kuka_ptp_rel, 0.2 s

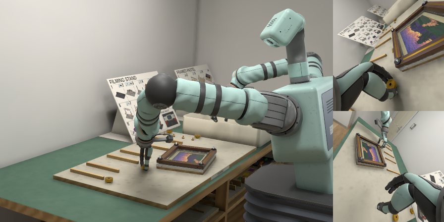R joints 89 103 -82 122 124 -46 -7, 459 -289 131, 0 0 -100, 64 77 0, 35, tips 12 16 105, 17 63 105, 3 63 105. L joints 103 67 -109 106 92 -25 20, 542 156 29, 0 0 -100, -64 76 0, 21, tips 13 -24 104, 18 -57 105, 3 -57 104. Torso joints 175. Base. Camera -305 1499 560, 49 -85 -20, -86 -50 4

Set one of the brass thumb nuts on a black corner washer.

L: GRIP(5.8)
L: SET_index({index_x -0.1, index_y 2.3, index_z -0.6})
L: SET_middle({middle_x 0.0, middle_y 3.2, middle_z -0.7})
